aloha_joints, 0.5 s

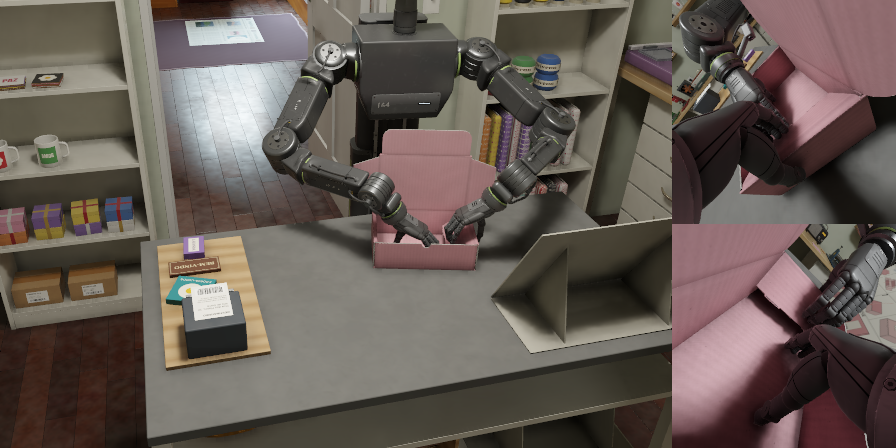R joints 54 33 -67 88 82 -58 -36, 516 -50 13, 1 2 -100, 19 98 2, 81, tips 13 -11 103, 17 89 104, 3 90 105, -10 90 102, -23 87 86. L joints 64 31 -71 78 101 -70 -62, 528 72 54, 0 -2 -100, 15 99 -2, 50, tips 13 -8 104, 18 -70 105, 4 -70 105, -10 -71 102, -23 -73 92. Torso joints 752. Base. Camera 1923 -443 975, -85 12 -52, 13 99 1
[1.122, 0.548, -1.242, 1.356, 1.758, -1.218, -1.085, 0.62, 0.013, -0.008, 0.104, 0.018, -0.070, 0.105, 0.004, -0.070, 0.105, -0.010, -0.071, 0.102, -0.023, -0.073, 0.092, 0.945, 0.572, -1.175, 1.533, 1.426, -1.005, -0.634, 1.00, 0.013, -0.011, 0.103, 0.017, 0.089, 0.104, 0.003, 0.090, 0.105, -0.010, 0.090, 0.102, -0.023, 0.087, 0.086, 0.752, 0.000, 0.000, 0.000]

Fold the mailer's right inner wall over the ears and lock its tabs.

[1.115, 0.540, -1.252, 1.348, 1.740, -1.208, -1.087, 0.62, 0.013, -0.008, 0.104, 0.017, -0.071, 0.105, 0.003, -0.070, 0.105, -0.010, -0.071, 0.102, -0.023, -0.073, 0.092, 0.949, 0.562, -1.185, 1.517, 1.416, -1.014, -0.627, 1.00, 0.013, -0.007, 0.104, 0.017, 0.090, 0.104, 0.001, 0.089, 0.106, -0.010, 0.090, 0.102, -0.023, 0.088, 0.085, 0.752, 0.000, 0.000, 0.000]
